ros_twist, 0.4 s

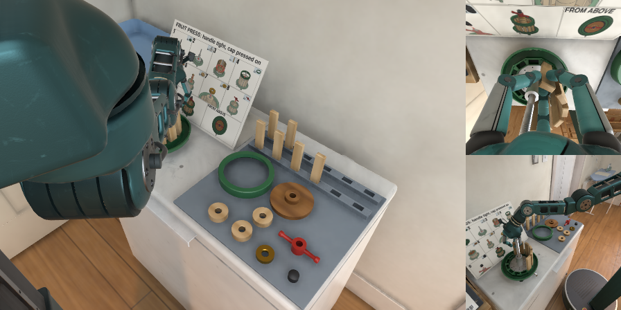R 371 588 135, 9 6 -99, -19 -98 -7, 12, tips 0 -13 152, 12 7 152, -13 8 152. Base. Camera 79 -269 789, 36 61 -71, 87 -50 1

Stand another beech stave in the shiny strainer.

twist: {linear: {x: 0.002, y: -0.001, z: 0.080}, angular: {x: 0.00, y: 0.00, z: 0.02}}
gripper: {position: 0.020}
thumb: {thumb_x: 0.000, thumb_y: -0.011, thumb_z: 0.001}
index: {index_x: 0.010, index_y: 0.005, index_z: 0.001}
middle: {middle_x: -0.010, middle_y: 0.005, middle_z: 0.001}
cmd_vel: {linear: {x: 0.000, y: 0.000}, angular: {z: 0.000}}
